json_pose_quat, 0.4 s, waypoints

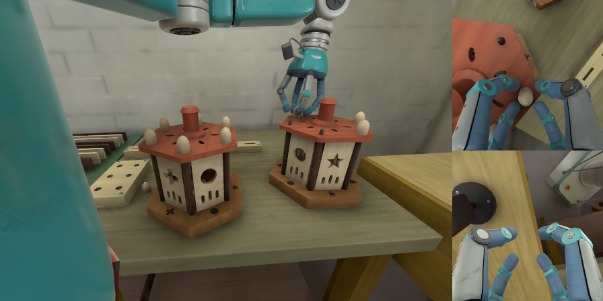R 420 -285 234, -1 -1 -100, 5 100 -1, 39, tips 0 -26 123, 26 0 123, 0 26 123, -26 0 123. L 558 308 165, -22 1 -98, -67 72 15, 31, tips 0 21 123, 23 0 123, 0 -23 123, -21 0 122. Base. Head 52 24. Camera 156 72 259, 56 72 -42, 78 -62 -2
{"right": {"position": [0.420, -0.285, 0.234], "rotation": [0.005, -0.026, -1.000, 0.004], "gripper": 0.039, "thumb": [0.000, -0.026, 0.123], "index": [0.026, 0.000, 0.123], "middle": [0.000, 0.026, 0.123], "ring": [-0.026, 0.000, 0.123]}, "left": {"position": [0.558, 0.308, 0.165], "rotation": [0.100, 0.369, -0.923, -0.043], "gripper": 0.031, "thumb": [0.000, 0.021, 0.123], "index": [0.023, 0.000, 0.123], "middle": [0.000, -0.023, 0.123], "ring": [-0.021, 0.000, 0.122]}, "base": [0.000, 0.000, 0.000], "head": [0.902, 0.422]}

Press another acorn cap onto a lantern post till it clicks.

{"right": {"position": [0.421, -0.285, 0.234]}, "left": {"position": [0.557, 0.306, 0.168], "rotation": [0.076, 0.369, -0.926, -0.033], "thumb": [0.000, 0.022, 0.123], "index": [0.024, 0.000, 0.123], "middle": [0.000, -0.022, 0.123], "ring": [-0.022, 0.000, 0.123]}}
